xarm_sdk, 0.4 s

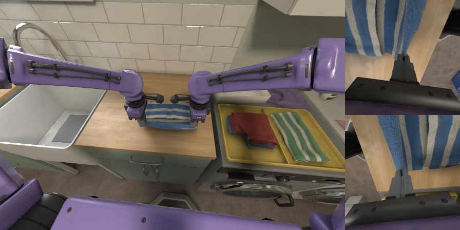R 435 -53 116, -1 0 -100, 100 10 -1, 4. L 421 171 117, -1 0 -100, -100 -1 1, 4. Base. Head 6 52. Camera 125 7 565, 61 6 -79, 10 -99 0
right.set_servo_cartesian([435.3, -52.8, 116.3, -179.3, -0.2, 95.7])
right.set_gripper_position(39)
left.set_servo_cartesian([421.4, 170.9, 116.8, 179.2, 0.0, -89.4])
left.set_gripper_position(35)
base.move(0.0, 0.0, 0.0)
head.move(6.0, 52.0)

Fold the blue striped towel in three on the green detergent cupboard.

right.set_servo_cartesian([492.2, -48.9, 139.4, -176.7, -0.3, 95.7])
right.set_gripper_position(56)
left.set_servo_cartesian([476.1, 175.2, 138.9, 176.5, 0.2, -89.3])
left.set_gripper_position(0)
